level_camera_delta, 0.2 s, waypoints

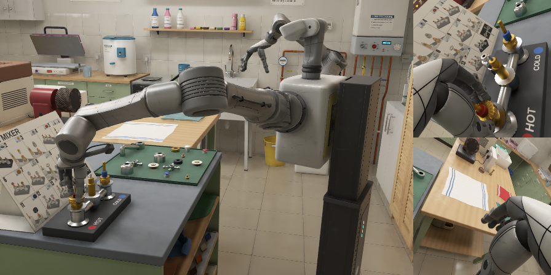R 231 227 1919, 0 100 0, -86 0 52, 104, tips 9 -10 133, 25 112 135, 7 113 135, -11 113 131. L -360 487 1047, -1 100 0, 50 1 -86, 30, tips 15 -26 134, 27 -70 135, 7 -73 135, -11 -47 60. Base. Camera 1464, 0 28 96, 100 -2 0

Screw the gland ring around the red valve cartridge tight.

R500500499 L501501498500592499485t502468489i497518494m499520492r500501500 B500500500
